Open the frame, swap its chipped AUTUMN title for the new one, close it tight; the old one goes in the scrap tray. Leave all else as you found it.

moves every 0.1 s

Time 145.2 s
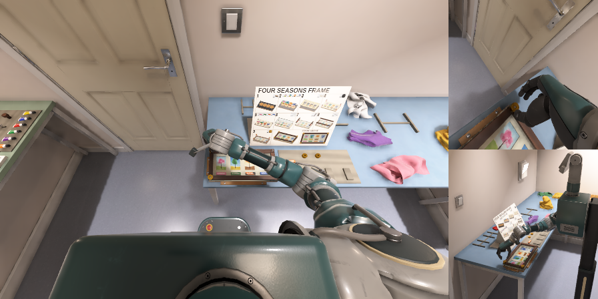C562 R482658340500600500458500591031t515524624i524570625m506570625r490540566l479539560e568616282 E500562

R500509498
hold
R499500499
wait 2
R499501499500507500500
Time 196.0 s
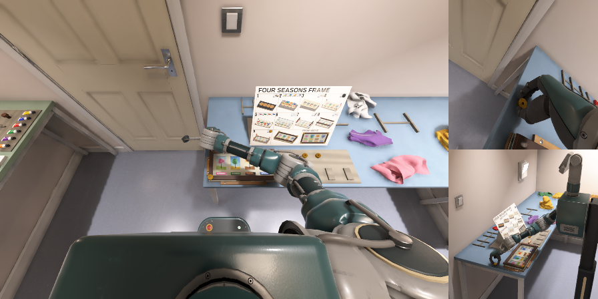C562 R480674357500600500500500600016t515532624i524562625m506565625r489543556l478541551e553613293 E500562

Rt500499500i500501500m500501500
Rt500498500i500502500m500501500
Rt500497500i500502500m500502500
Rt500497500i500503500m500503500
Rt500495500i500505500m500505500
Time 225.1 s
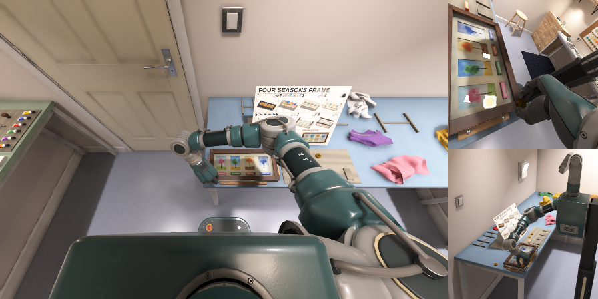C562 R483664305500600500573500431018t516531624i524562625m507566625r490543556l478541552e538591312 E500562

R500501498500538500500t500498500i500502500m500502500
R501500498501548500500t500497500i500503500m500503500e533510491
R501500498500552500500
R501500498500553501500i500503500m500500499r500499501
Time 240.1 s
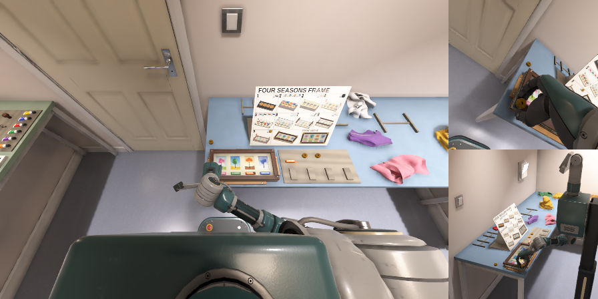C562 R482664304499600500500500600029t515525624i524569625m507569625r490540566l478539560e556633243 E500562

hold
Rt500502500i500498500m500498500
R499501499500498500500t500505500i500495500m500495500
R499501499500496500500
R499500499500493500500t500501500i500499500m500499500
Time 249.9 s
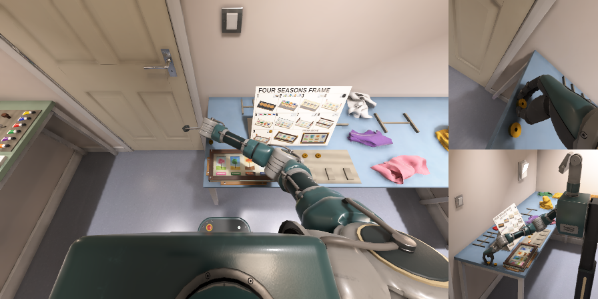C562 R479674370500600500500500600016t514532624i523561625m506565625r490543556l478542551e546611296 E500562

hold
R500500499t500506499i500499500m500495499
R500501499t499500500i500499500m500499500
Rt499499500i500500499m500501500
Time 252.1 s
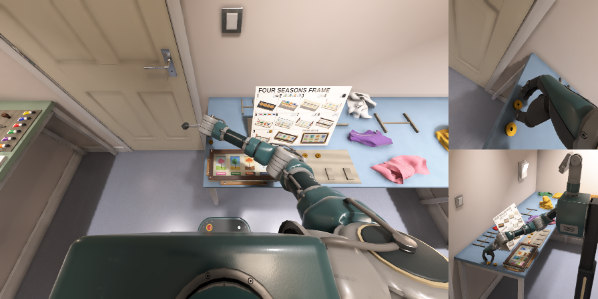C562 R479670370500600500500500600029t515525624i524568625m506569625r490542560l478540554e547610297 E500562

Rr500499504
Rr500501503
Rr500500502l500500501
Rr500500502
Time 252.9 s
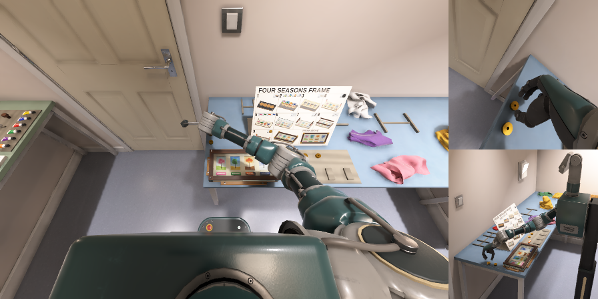C562 R480664370500600500499500600031t515524624i524569625m506570625r490540566l479539559e548609297 E500562

R509477491
R519486484e526499496
R529494477e535501489
R536498472e540502483
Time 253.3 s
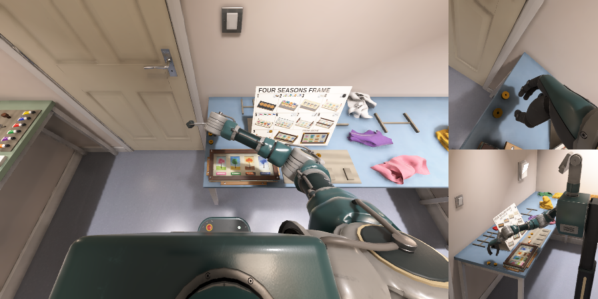C562 R489658362500600500500500600031t515524624i524569625m506570625r490540566l479539559e559609295 E500562

R539499470
R539501469
R539500469
R539500470
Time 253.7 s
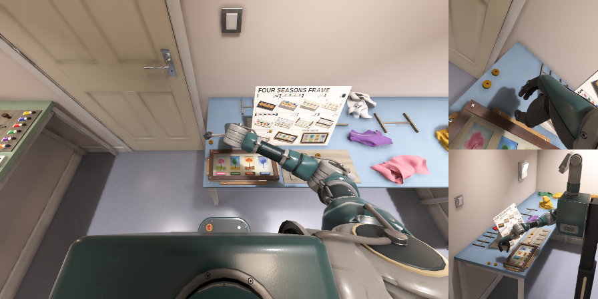C562 R504658351500600500499500600031t515524624i524569625m506570625r490540566l479539559e578609284 E500562

R536500472e538490477
R531500475e533488479
R523501481e523491483
R513503489e513495489
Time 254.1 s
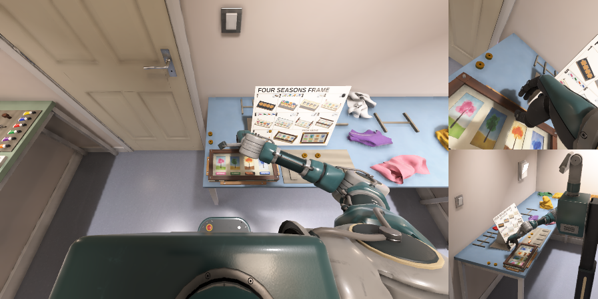C562 R519659340500600500500500600031t515524624i524569625m506570625r490540566l479539559e591605275 E500562

R506504494e506497495
hold
hold
hold
R501507499
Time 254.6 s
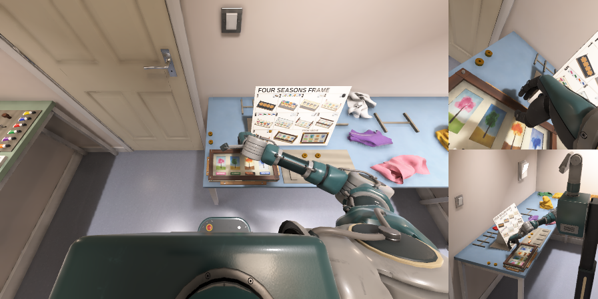C562 R520660339500600500500500600031t515524624i524569625m506570625r490540566l479539559e593604274 E500562

R503513499500499500500
R503514499
R501512499500499499500
R500511499
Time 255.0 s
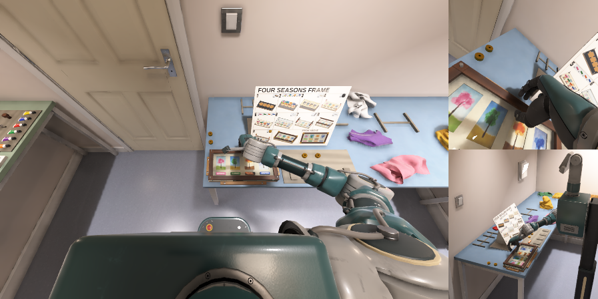C562 R521665339500600500498500600031t515524624i524569625m506570625r490540566l479539559e593605272 E500562

R499509499
R499505499
hold
Rt501500501
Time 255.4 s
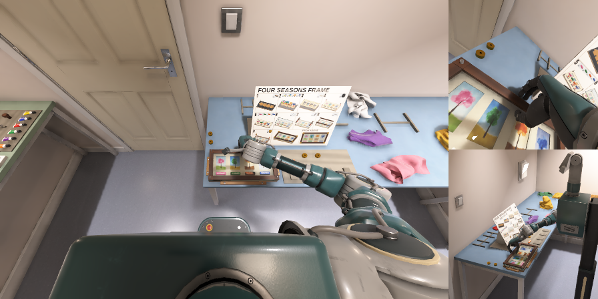C562 R521667340500600499498501600031t514524624i524569625m506570625r490540566l479539559e592606272 E500562

hold
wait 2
Rt501503500i500497500m500498500
Rt501506500i500495500m500495500
hold
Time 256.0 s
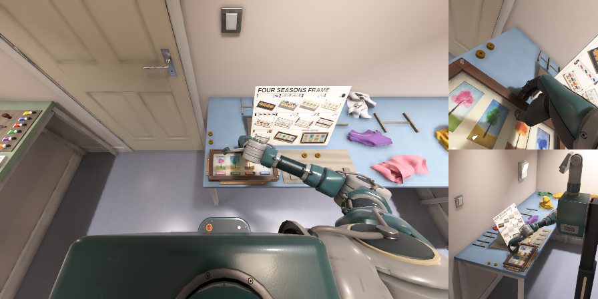C562 R521667340500600499498501600026t514525625i524566625m506567625r490540566l479539559e592606272 E500562

R500501499501500500500t501506500i500495500m500495500
Rt500506500i500499500m500495500
Rt500506500i500501500m500495500
Rt500507500i500501500m500500499
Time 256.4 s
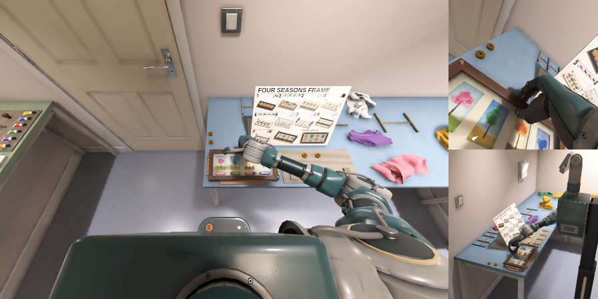C562 R521667340500600500498500600019t515530625i524565625m506563626r490540566l479539559e593606272 E500562

Rt500508499m500501499
Rt501506498i500498499m500497499
Rt501514495i499493498m500491497r500500498l500500499
Rt502521492i498489497m499486495r500500497l500500497
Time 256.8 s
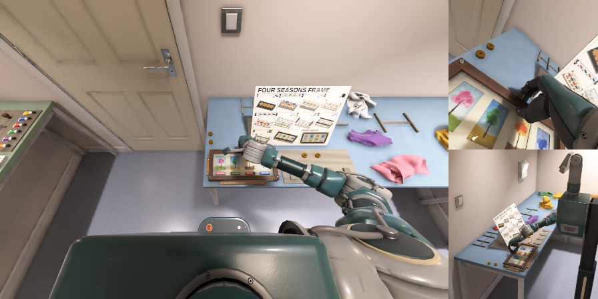C562 R522667340500600500498500600015t515533624i524564625m507563625r490540565l479539559e593606272 E500562

Rt503524491i498488497m499486495l501500497
Rr500500497
R499499498i499490497r500500497l501501498
R499496498l500500498
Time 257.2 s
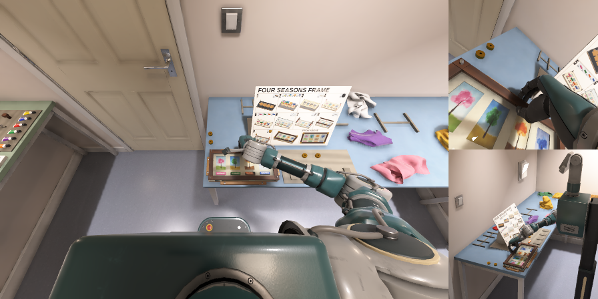C562 R521667339500600500498500600014t515533624i524563625m506562626r490540561l479540555e593606272 E500562

R499490498m499487494r500500497l500500498
R499485498l500500498
R499485498r500501497l500501498
R499487499
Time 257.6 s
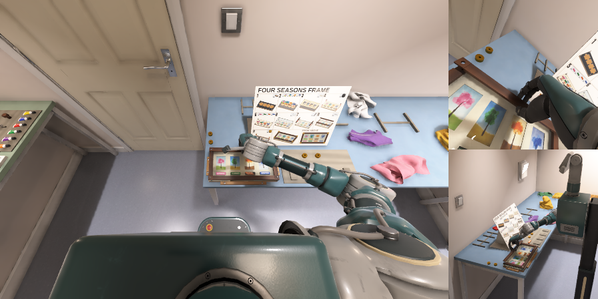C562 R522662339500600500498500600014t515533624i524563625m505562625r490541558l479540553e594605272 E500562

R499491500
R499496500t502524491r499501498l500501498
hold
hold
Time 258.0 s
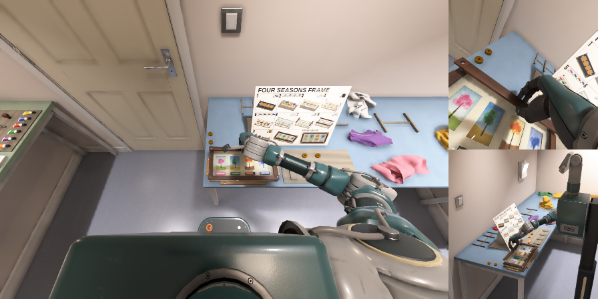C562 R521660339500600500498500600014t515533624i524563625m505562625r490542556l478541551e594604272 E500562

R498494499r500502499
R495490500
R485492503
R474497506e481507516
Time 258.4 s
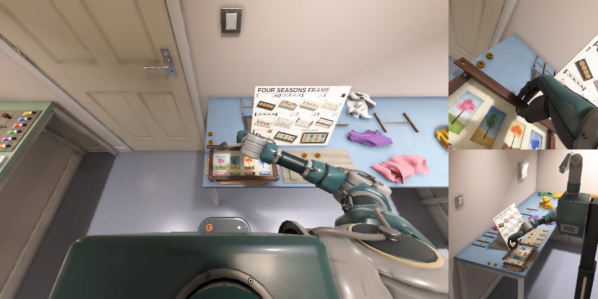C562 R517657340500600500498500600014t515533624i524563625m505562625r490543556l478542551e592605274 E500562

R462499510500499500500e471510522
R454499514e463512524
R450500514500498500500
R451499514
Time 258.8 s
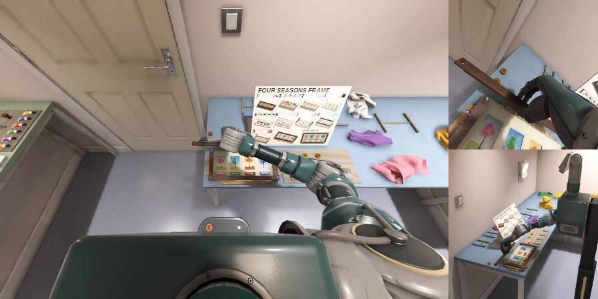C562 R498658346500600500496500600014t515533624i524563625m505562625r490543556l478542551e577610284 E500562

R457499518
R466499523500499500500
R480499533
R493499542e482488520
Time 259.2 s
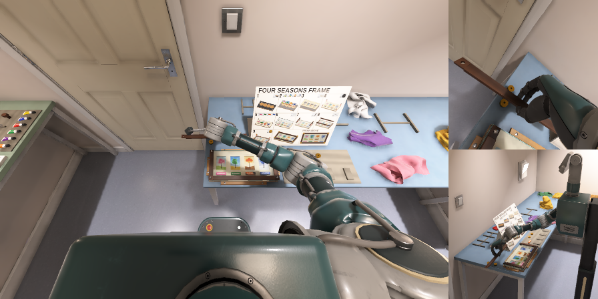C562 R486658359500600499495501600014t515533624i524563625m505562625r490543556l478542551e562611293 E500562

R501499548501500500500e485485521
R503499551t501523491m500487494e483485520
R503499551e480485520
R503499549e478483519
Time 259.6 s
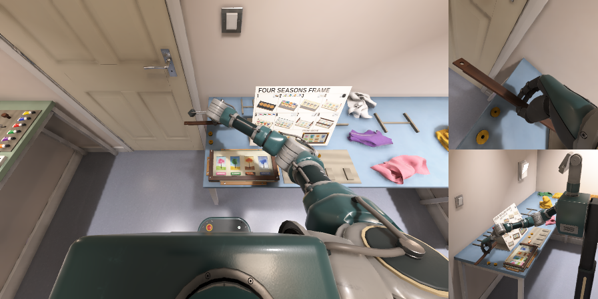C562 R487658381501600499495501600014t514533624i524563625m506562625r490543556l478542551e553604301 E500562

R503503542
R502509532
R502520519
R501529510
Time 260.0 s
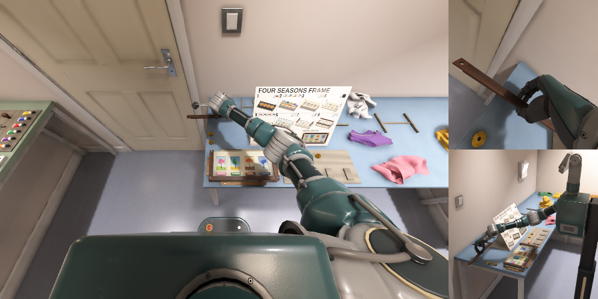C562 R488664393500600499495501600014t514533624i524563625m506562625r490543556l478542551e544600306 E500562

R501530503
R500524499
R500517498
R500511498
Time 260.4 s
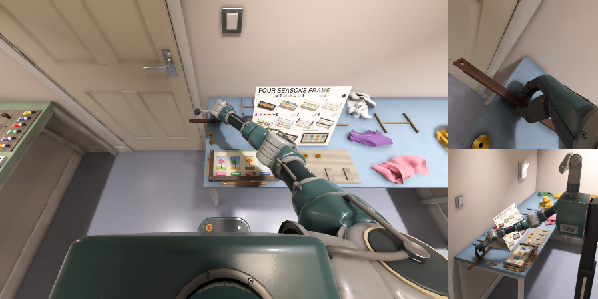C562 R488674394500600500495500600014t514533624i524563625m506562625r490543556l478542551e538601305 E500562

R500506499
R499502499
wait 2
Rt501512496i499495498m500493497
Rt500501500i500500501m500499500
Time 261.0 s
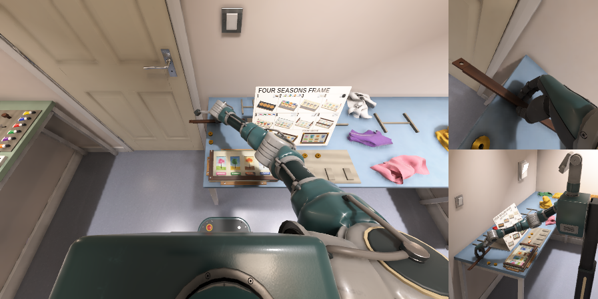C562 R488674394500600500495500600015t514533624i524563625m506562625r490543556l478542551e537601305 E500562

Rt500499500i500501500m500501500
Rt500499500i500502500m500502500
Rt500498500i500502500m500502500
Rt500497500i500503500m500502500
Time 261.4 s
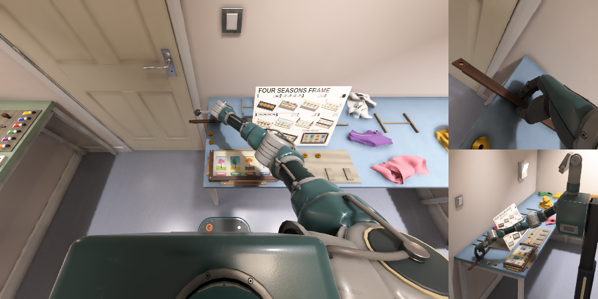C562 R488674394500600500495500600019t514531624i524565626m506565626r490543556l478542551e537601305 E500562

Rt501491500i500506500m500506500r500498504l500499503
Rt501490500i500505500
Rt501490500i500502500m500504500r500498507l501498506
Rt501493500r500500504l500499504
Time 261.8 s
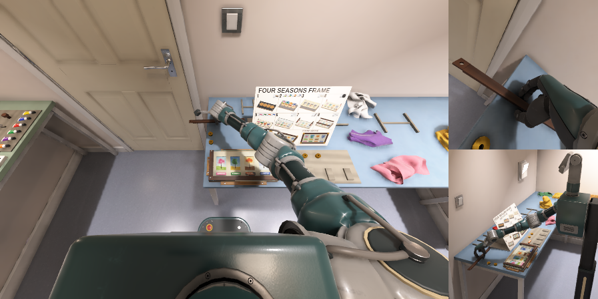C562 R488675394500600500495500600032t515522624i524570626m506570626r490541561l479540555e537601305 E500562

Rr500500504l500500502
Rm501500500r500500502l500500502
R500500498t500505500i500497499m500497499r500499503l501500503
Rt501515498i499493499m500493498r500499500l501500500
R499497499t501524494i499489497m499490496r500500497l501500498
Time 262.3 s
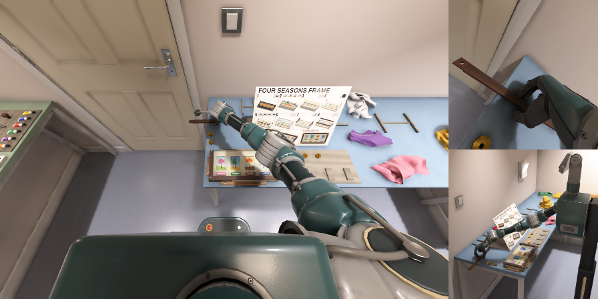C562 R488675394500600500495500600027t516524624i524567625m506567625r490540565l479540559e538602305 E500562

R499492499t499499501i500503501m500503501r500500501l500500501
R499488499l500500502
R500487499t499489502i501507501m501507502r500500502l500500502
R500490499t500495500i500502500m500502500r500500501
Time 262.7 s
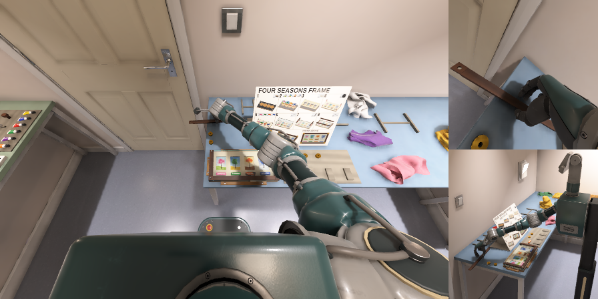C562 R488671393500600500495500600028t515526624i524569626m506569625r490540565l479539559e540601305 E500562

R499495499t500499500
Rt500501500
hold
hold
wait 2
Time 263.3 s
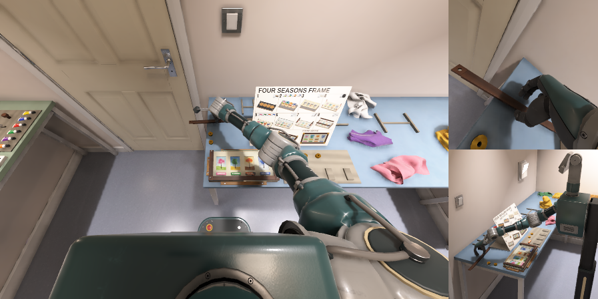C562 R488670394500600500495500600031t515523624i524570625m506570625r490540566l479539559e540601305 E500562

R500499498
R500498498
hold
hold
hold
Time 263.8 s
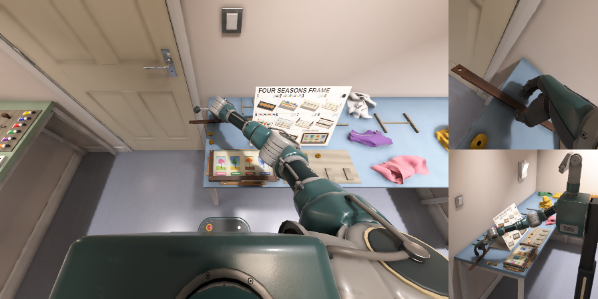C562 R489669393500600500495500600031t515523624i524570625m506570625r490540566l479539559e541601305 E500562

R499492499
R500483498
R502476494e515495504
R504475488
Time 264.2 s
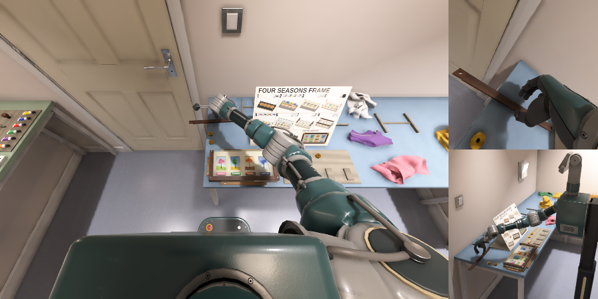C562 R489665393500600500495500600031t515523624i523570625m506570625r490540566l479539559e545600305 E500562

R509482475
R513492462500501500500
R517498453
R518500449499501500500e538512476
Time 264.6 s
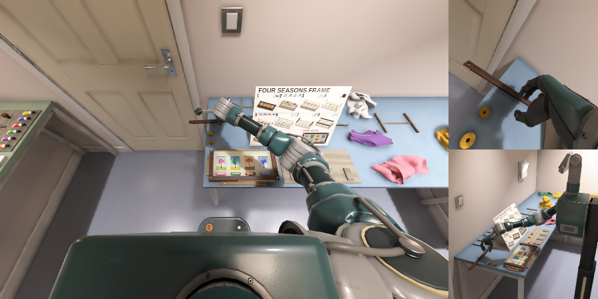C562 R494658378500600501496499600031t515524624i523570625m506570625r490540566l479539559e559605299 E500562

R518501447e537509475
R518502447e535508474
R518502447499501500500e533507472
R518501448e531505472
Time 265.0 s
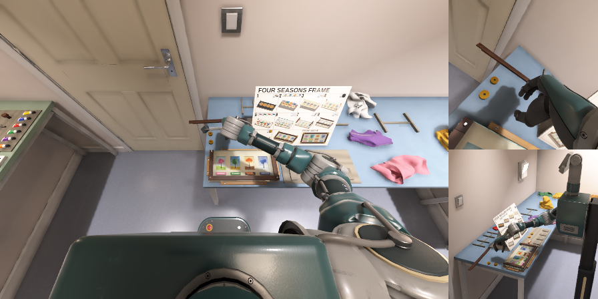C562 R502658356500600501497499600031t515524624i523570625m506570625r490540566l479539559e575608287 E500562

R518500448e530503471
R518501448499501500500e529501470
R518501447e528498470
R518501447500501499500e527496469
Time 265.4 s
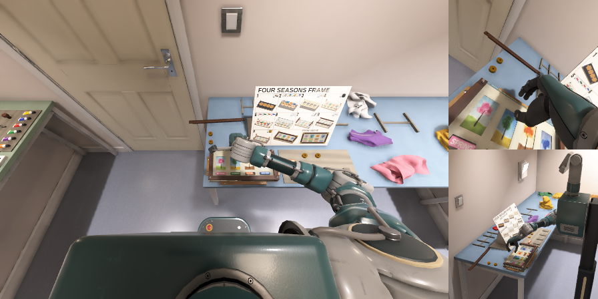C562 R510658334499600500498500600031t515524624i523570625m506570625r490540566l479539559e587609275 E500562

R518501448500501499500e526494469
R518501449e525492469
R516501453499501500500e523491471
R514500460e519491475
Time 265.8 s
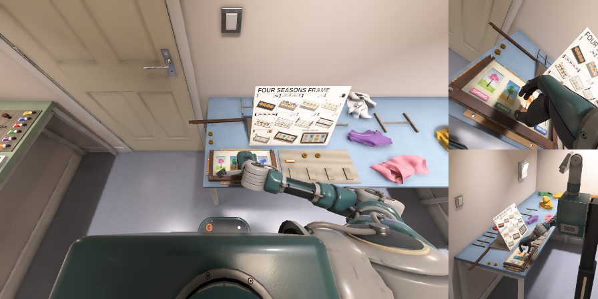C562 R518658315500600501499499600031t515524624i523570625m506570625r490540566l479539559e598606261 E500562

R509502472e513493483
R504504484
R501503494
R499502498
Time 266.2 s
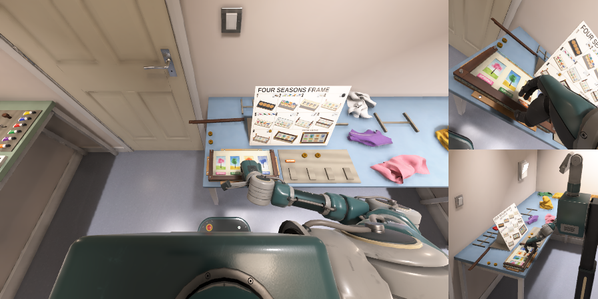C562 R521659304500600500500500600031t515524624i523570625m506570625r490540566l479539559e601604257 E500562

R499501499
hold
hold
R498506500500499500500
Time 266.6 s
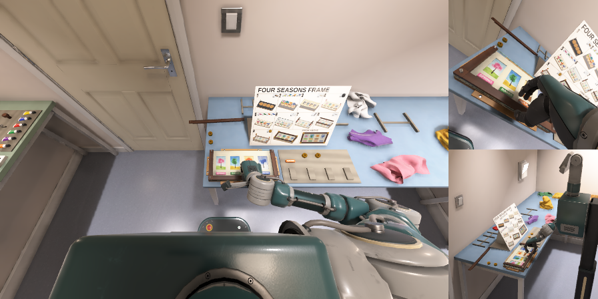C562 R521660304500600500500500600031t515524624i523570625m506570625r490540566l479539559e601604256 E500562

R497513501
R497514501500499500500
R498512500
R499510500
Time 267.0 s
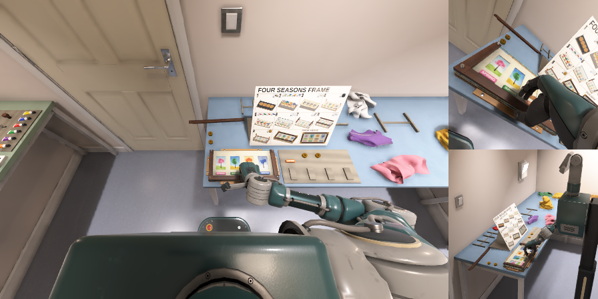C562 R521666305500600500498500600031t515524624i523570625m506570625r490540566l479539559e600606256 E500562

R499509499
R499505499
R499502499
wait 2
Rt500505500i500495500m500496500
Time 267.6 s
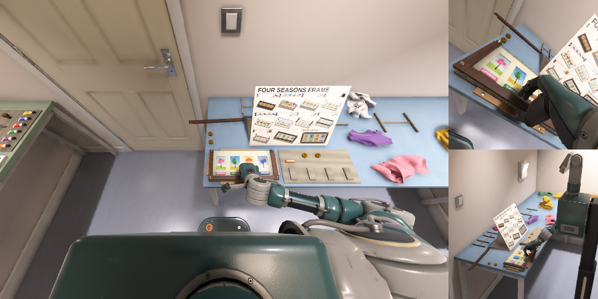C562 R521667305500600500499500600031t515524624i523570625m506570625r490540566l479539559e600606255 E500562

hold
Rt500505500m500496500
Rt500504500i500495500m500496500
Rt500504500i500495500m500496500
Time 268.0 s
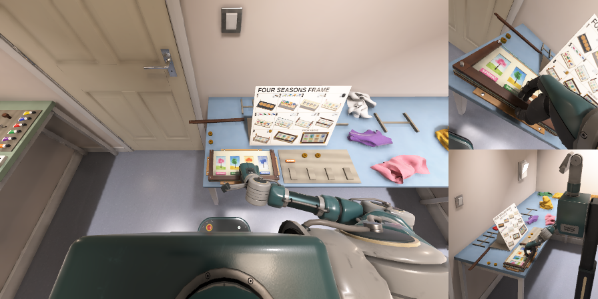C562 R521667305500600500499500600021t515529624i524566626m506565625r490540566l479539559e600606255 E500562

Rt500504500i500494500m500496500
Rt500500499i500494500m500495500
Rt500501500i500498500m501500500
Rt501511497i499495498m500497498r500500499
